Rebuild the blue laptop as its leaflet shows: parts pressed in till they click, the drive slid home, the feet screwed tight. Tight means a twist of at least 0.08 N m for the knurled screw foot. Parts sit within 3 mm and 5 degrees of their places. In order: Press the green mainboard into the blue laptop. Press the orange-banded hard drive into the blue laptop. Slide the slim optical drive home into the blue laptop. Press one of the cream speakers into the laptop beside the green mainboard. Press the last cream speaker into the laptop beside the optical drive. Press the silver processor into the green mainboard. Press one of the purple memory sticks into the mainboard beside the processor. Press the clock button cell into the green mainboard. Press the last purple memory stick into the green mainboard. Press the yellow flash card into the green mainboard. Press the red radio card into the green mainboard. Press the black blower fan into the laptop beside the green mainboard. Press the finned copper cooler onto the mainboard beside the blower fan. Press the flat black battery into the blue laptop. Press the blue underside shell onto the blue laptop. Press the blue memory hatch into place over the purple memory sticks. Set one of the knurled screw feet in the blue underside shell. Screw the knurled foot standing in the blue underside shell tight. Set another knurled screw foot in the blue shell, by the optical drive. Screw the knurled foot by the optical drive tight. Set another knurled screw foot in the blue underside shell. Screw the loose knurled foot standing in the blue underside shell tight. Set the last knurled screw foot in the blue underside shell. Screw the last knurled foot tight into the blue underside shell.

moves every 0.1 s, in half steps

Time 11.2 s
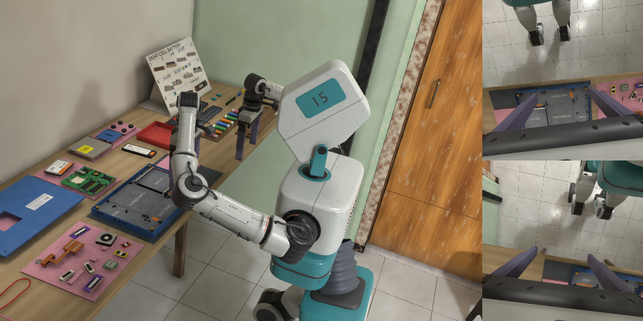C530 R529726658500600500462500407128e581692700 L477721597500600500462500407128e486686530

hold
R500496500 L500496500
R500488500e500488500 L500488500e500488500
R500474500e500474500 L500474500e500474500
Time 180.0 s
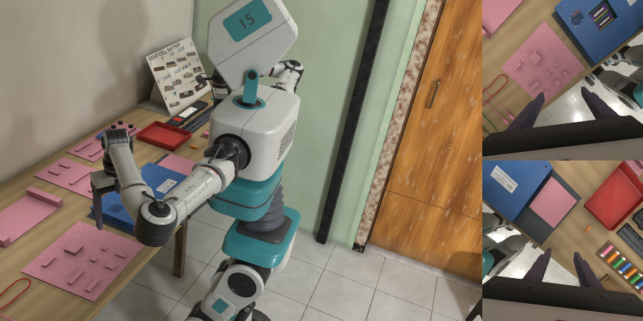C530 R498728706500600500484500599058e567672733 L436728540500600501582499557094e473672474

B500500541
L501500498500498500500 B500500547
B500500552
B500500557
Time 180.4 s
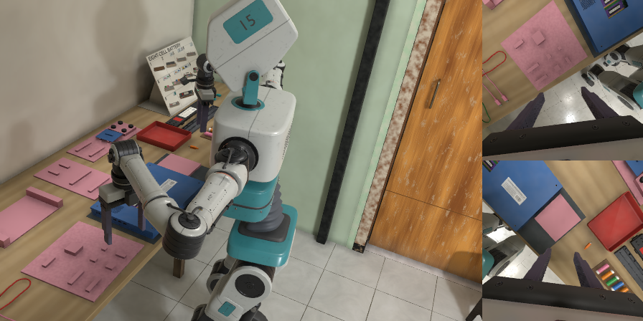C530 R483728700500600500470500595058e548672735 L445728526500600501573499569094e491672466

B500500562
B500500567
B500500571
B500500574
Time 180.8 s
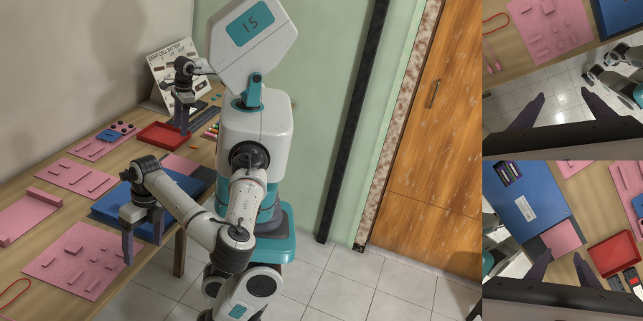C530 R463728686500600500451500587058e519672734 L462728509500600501557499582094e518672459

B500500577
R499500498 B500500579
L501500498 B500500581
R500500500 B500500582
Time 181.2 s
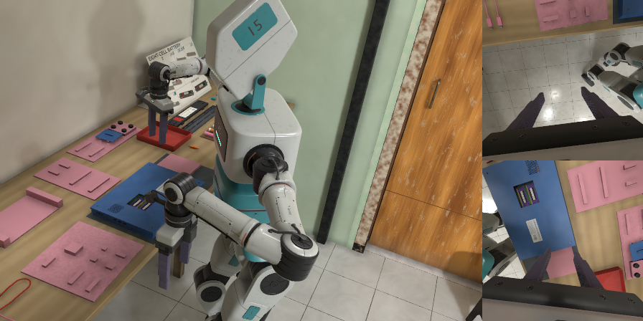C530 R444728665500600500432500573058e486672726 L485728493499600501536499593094e552672458

B500500583
B500500584
B500500583
B500500582
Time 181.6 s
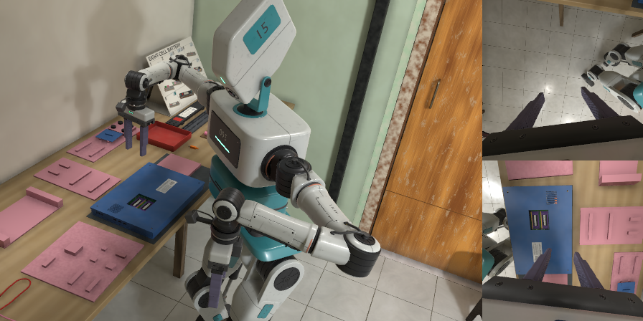C530 R429728639500600500416500553058e455672708 L513728482499600501511499599094e587672466

B500500581
B500500579
B500500576
B500500573
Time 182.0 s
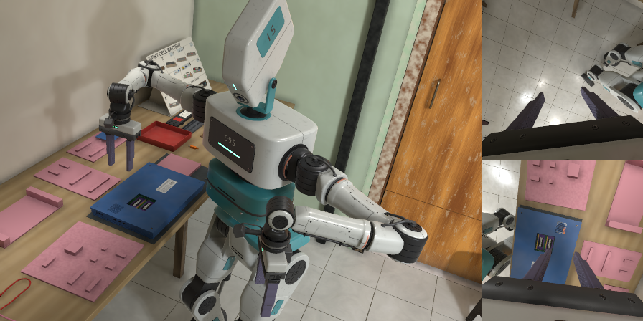C530 R422728611500600500405500532058e431672685 L542728480499600501487499599094e617672482

B500500570
B500500566
B500500561
B500500556
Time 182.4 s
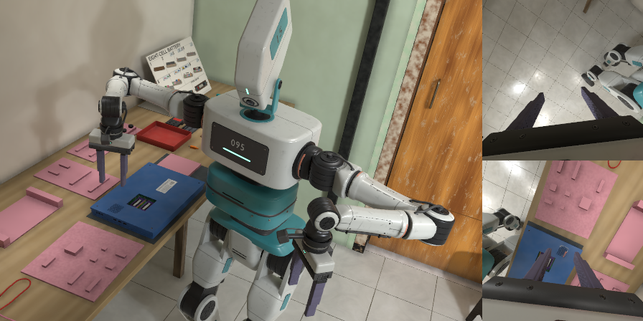C530 R422728588500600500401500512058e415672661 L565728483499600500467499594094e638672500

R499500502 B500500551
B500500546
L498500499 B500500540
B500500533
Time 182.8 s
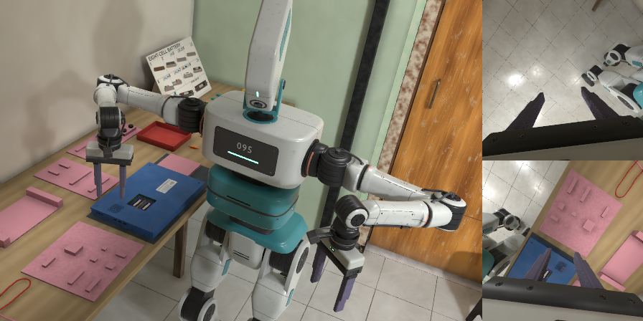C530 R424728571500600500400500497058e407672643 L581728488499600500454499589094e651672515

B500500526
B500500520
B500500514
R499500502 L498500499 B500500507
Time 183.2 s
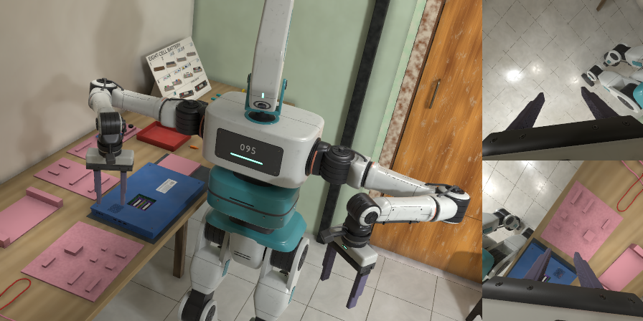C530 R426728564500600500400500491058e405672635 L588728491499600500448499585094e656672523

B497500502
B488500500
B476500500
B465500500
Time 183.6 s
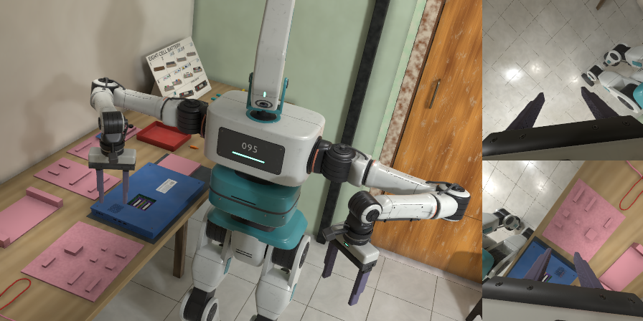C530 R428728568500600500400500490058e407672639 L590728495499600501448499585094e658672527

B455500500
B447500500
B441500500
B437500500
